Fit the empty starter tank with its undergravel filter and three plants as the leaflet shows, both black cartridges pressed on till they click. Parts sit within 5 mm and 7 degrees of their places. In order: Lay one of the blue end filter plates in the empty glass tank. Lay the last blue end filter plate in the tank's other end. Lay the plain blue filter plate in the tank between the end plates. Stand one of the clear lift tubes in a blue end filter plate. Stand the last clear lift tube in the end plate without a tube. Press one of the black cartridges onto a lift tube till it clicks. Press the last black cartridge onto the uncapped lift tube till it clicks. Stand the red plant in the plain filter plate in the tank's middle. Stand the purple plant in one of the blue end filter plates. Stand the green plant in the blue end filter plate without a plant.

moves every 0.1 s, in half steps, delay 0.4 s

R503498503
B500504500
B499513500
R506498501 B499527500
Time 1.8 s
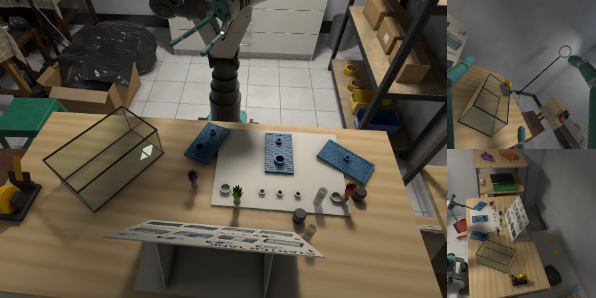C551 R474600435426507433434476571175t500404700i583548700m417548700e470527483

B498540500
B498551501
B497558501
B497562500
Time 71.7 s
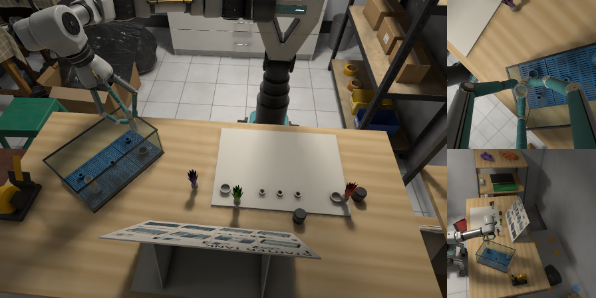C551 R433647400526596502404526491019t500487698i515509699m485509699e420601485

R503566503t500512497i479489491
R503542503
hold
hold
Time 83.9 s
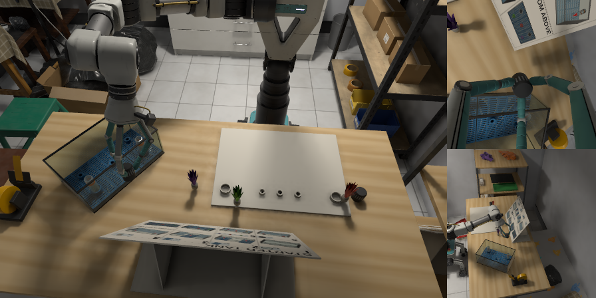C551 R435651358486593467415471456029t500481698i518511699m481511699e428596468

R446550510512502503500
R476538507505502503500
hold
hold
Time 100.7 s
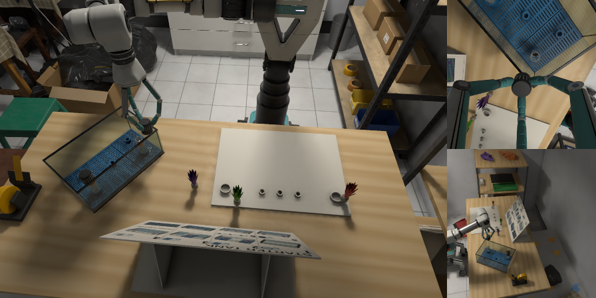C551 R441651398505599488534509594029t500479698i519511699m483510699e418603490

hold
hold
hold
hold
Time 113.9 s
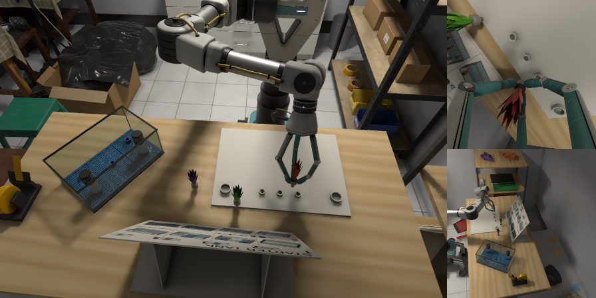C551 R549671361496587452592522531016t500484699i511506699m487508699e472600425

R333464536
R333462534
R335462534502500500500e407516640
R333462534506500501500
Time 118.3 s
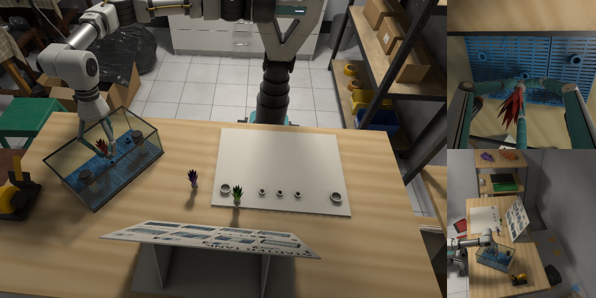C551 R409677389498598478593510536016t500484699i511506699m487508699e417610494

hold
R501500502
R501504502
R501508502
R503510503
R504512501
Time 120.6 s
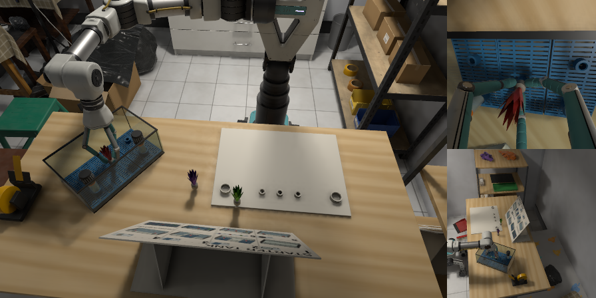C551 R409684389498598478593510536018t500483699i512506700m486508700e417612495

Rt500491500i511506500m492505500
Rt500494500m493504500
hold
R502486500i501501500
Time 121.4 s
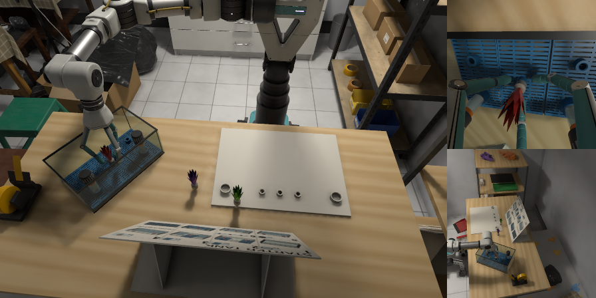C551 R409685389498598478593510536043t500472699i524513699m476514699e417612495

R504370501
R513368499498500501500
R530372497492500506500
R560390492483502512500
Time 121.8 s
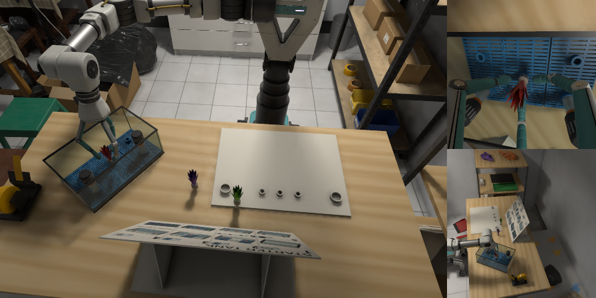C551 R409678389498598478593510536043t500472699i524514699m476514699e417610495

R594420484472502522500
R625458477463502526500
R647494470459502527500e495502519
R660516467458502523500e499502504
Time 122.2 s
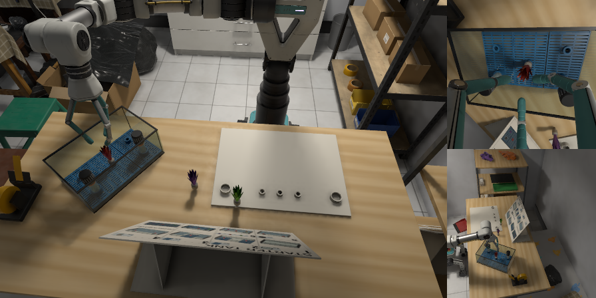C551 R411655388496597475593512535043t500472699i524514699m476514699e418606493

R665530464461500515500e502496484
R666534462466496504500
R664536461472494495500
R659534462478494489500
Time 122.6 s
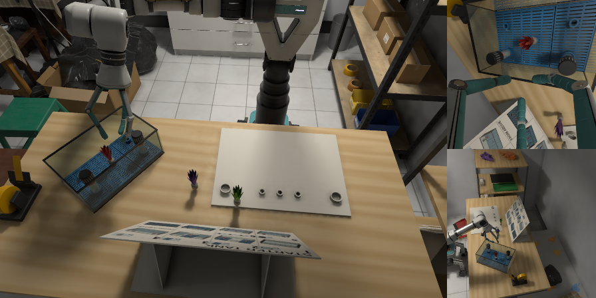C551 R426648384484590460591529531043t500472699i524514699m476514699e417605496

R655534463483492484500
R637528467488492483500
R611524473492494484500e516500448
R576514483495496488500
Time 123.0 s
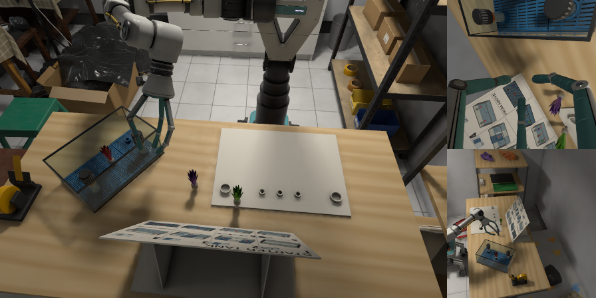C551 R454653375480579442588540524043t500472699i524514699m476514699e418604491

R543506492
hold
R508500500498498500500
hold
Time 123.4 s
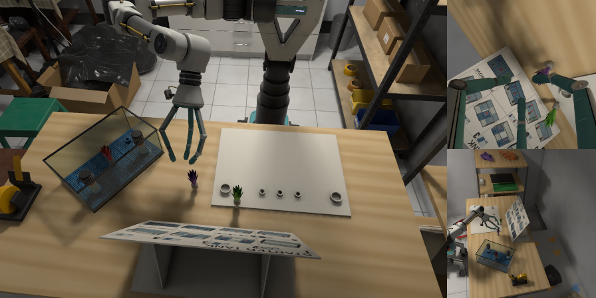C551 R474658370488576436591535524043t500472699i524514699m476514699e421604480

hold
hold
R501520502t500497500i502501500m498501500
R501544502
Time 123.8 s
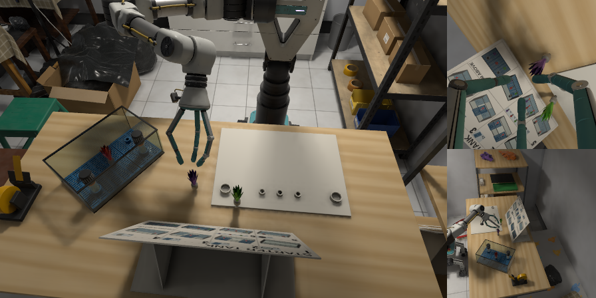C551 R479659368491576435591532525043t500472699i524514699m476514699e423603477

R502572500
R502588500
R502598500e499532496
R502600500500500500500e502530492
R501588502
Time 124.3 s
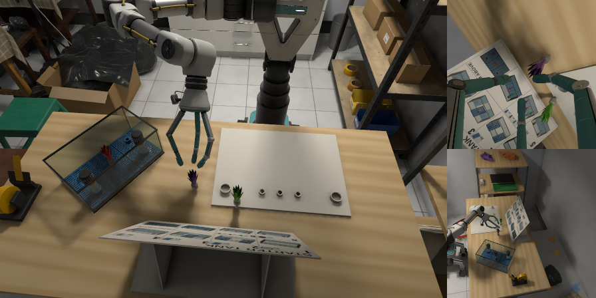C551 R479662368491575435591533525047t500470699i526515699m474515699e422604477

R501568502
R501542502
hold
hold
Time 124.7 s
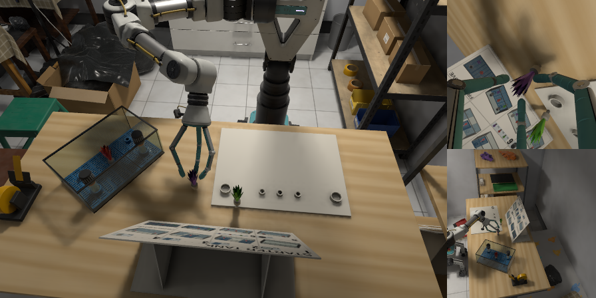C551 R479677368491575435591533525048t500469699i526515699m474515699e422609476

hold
hold
hold
hold
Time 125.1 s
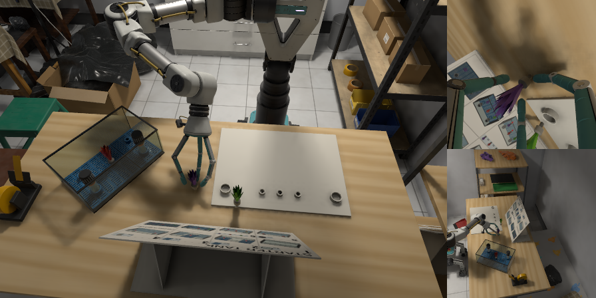C551 R479686368491576435591533525048t500469699i526515699m474515699e423612475

hold
R501498502
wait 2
Rt500504500i496498500m504498500
hold
Rt500504500i496498500m503498500
Rt500504500i496498500m503498500
Ri496498500m503498500
Rt500504500i496498500m503498500
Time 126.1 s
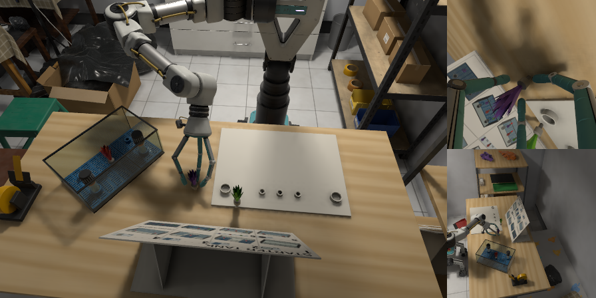C551 R479686368491576435591533525043t500472699i524514699m476514699e423612475

Rt500504500i496498500m503498500
Ri496498500m503498500
Rt500504500i496497500m503498500
Ri496497500m503498500
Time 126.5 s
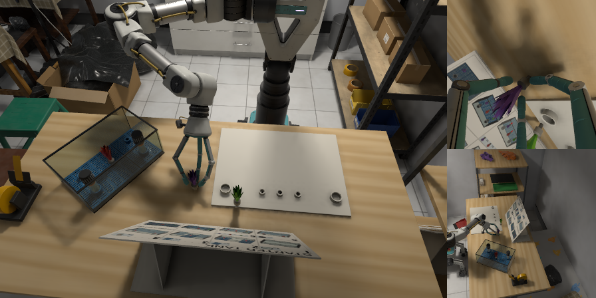C551 R479686368491576435591533525033t500476699i519511699m480512699e423612475

Rt500503500i496498500m503498500
Rt500503500i496498500m503498500
Rt500503500i496498500m503498500
Rt500503500i496498500m503498500
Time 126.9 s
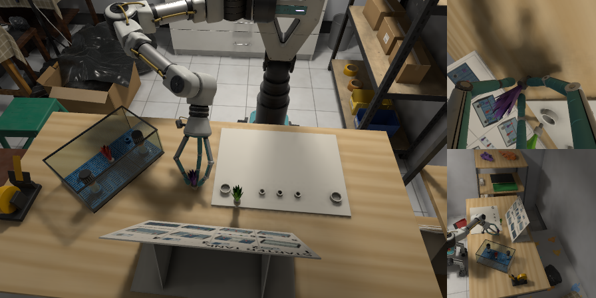C551 R479686368491576435591533525024t500481699i515509699m483510699e423612475

Rt500503500i496498500m503498500
Rt500503500i496498500m503498500
Rt500503500i496497500m503498500
Rt500503500i496497500m503498500
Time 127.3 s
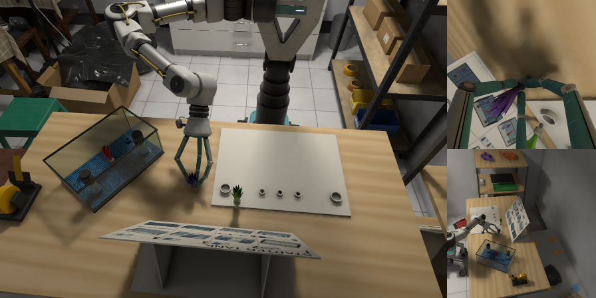C551 R479686368491576435591533525014t500485699i509506699m487507699e423612475

Rt500503500m503499500
Rt500503501m503499501
Rt500504501m504498501
Rt500505500m505498500
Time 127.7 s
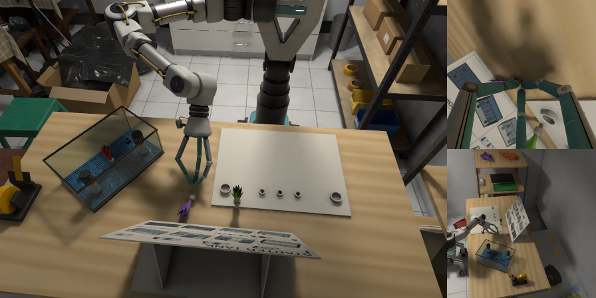C551 R479686368491576435591533525004t500489699i504503699m491505699e423612475

R501484502t500503499i497498499m503498499
R501462502t500506498i492496497m508496497
R496428501500502500500
R487398501502506499500m507496497e491468520
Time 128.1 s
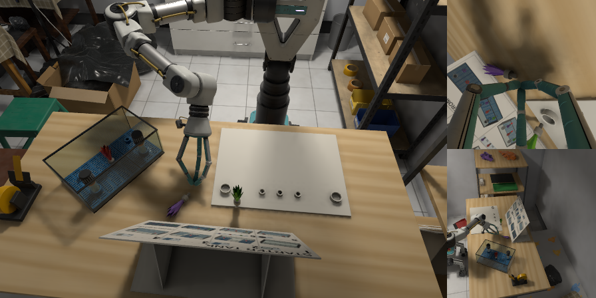C551 R479686368491576435591533525000t500492700i504502700m493503701e423612475

R462382503506516493500t500505498e492464527
R429384506509528488500e490468535
R393398507512542482500e489476538
R366420509513554480500e489486536
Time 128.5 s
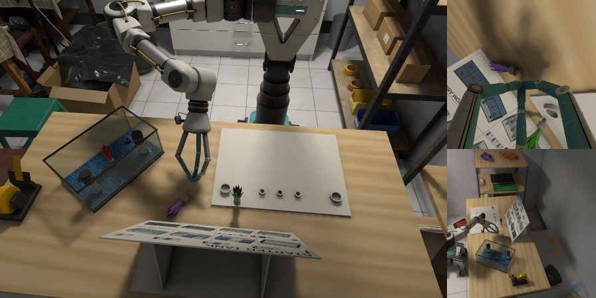C551 R478680368490576435591533524000t500494700i504503700m494503700e422611476

R349436511515564479500e491488531
R341444511515568481500t500504498i493496497e496488518
R337446510514570483500e501484504
R335450510516572485500
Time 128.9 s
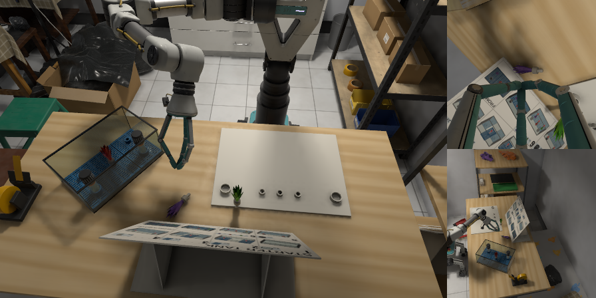C551 R466663369486579441596525511000t500494700i504503700m494503700e421606481

R335450510515574487500
R337450510516574492500i494496497m506497497
R338452508515576495500
R338454508516576500500
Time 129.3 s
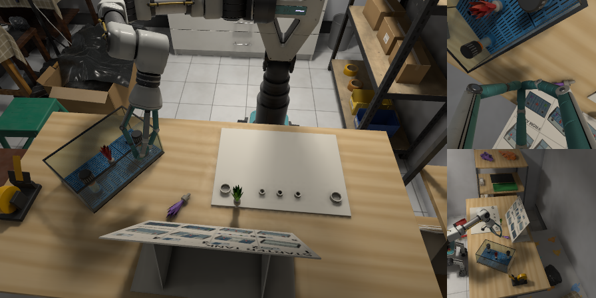C551 R439655371476586455596515476000t500494699i504502700m494503700e420603484

R348466507514572503500
R364486509513564507500e538476427
R395510508509550506500e533484440
R433530506506532508500e520504460
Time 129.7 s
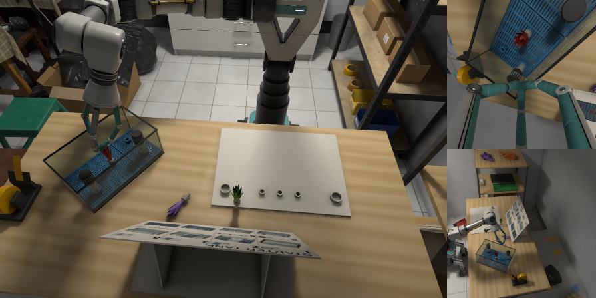C551 R415649373468591473583513445000t500494699i504502700m494503700e422600479

R464536504503518505500e510514476
Rm505497498e505512489
R496512501
Rt500504499
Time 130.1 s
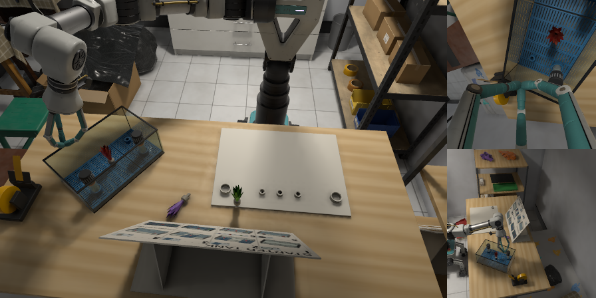C551 R390646376460592495556519419000t500494699i504502700m494503700e428596469

hold
Ri494497497
Rt500504498
R514498501498498500500t500501499i497498498m503498498
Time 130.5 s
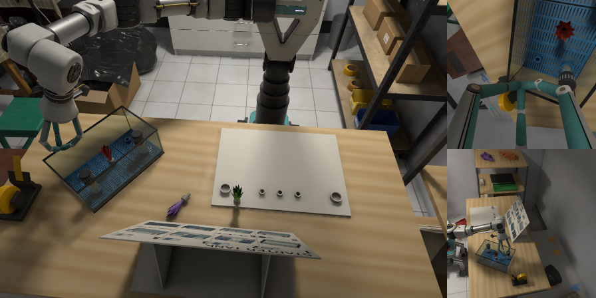C551 R387651376459591498551521417000t500494699i504502700m494503700e429597466

R533500498494496499500t500492500i506504500m494503499
R566506491487490495500t500483500i516510500m485508500
R600510485481484493500t500481500i519511500m483510500
R631514478476478490500t500488500i513507500
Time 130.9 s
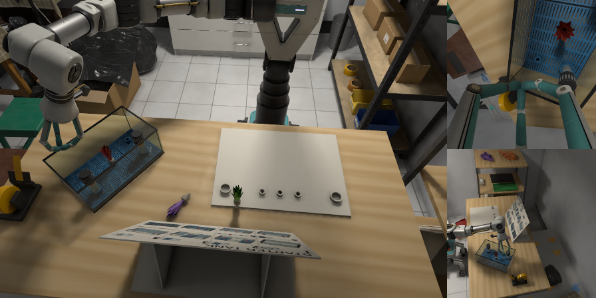C551 R387651376458591498551521417000t500494699i504502699m494503700e429597466

R650518474474476488500t500496500m495503500
R659520472477476486500
R664520469485476484500m500501500
R664520467494478482500t500501500m501500500e514506466
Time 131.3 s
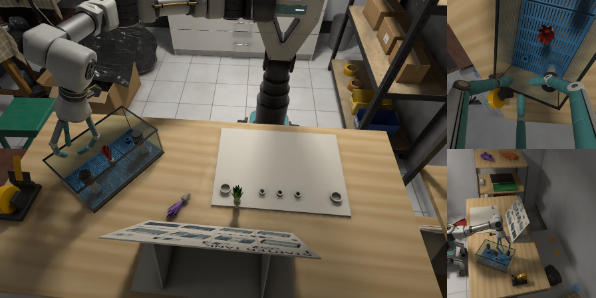C551 R397652373461591489556514418036t500475699i520512699m479511699e427598470

R663520463505478481500m501500500
R662522461515480479500
R660522460524480477500
R653530461530482476500
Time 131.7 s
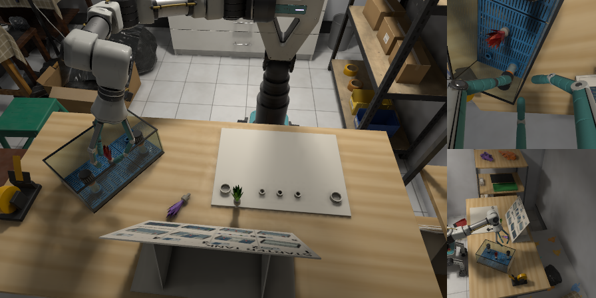C551 R423656367470592473567501426041t500473699i523513699m476513699e424602473

R643540462532482477500
R623558468530486478500
R596576476523488483500
R565586485515492487500
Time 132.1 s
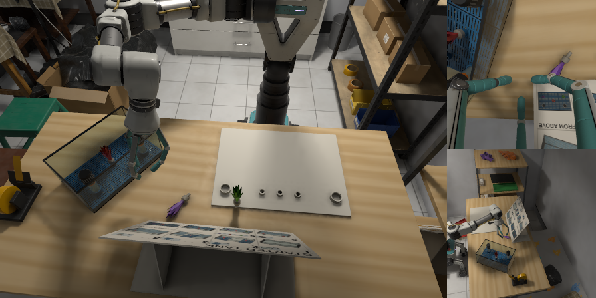C551 R449660361483596479575498433040t500474699i523513699m477513699e430601462

R537584492
R517564498
R508538502
hold
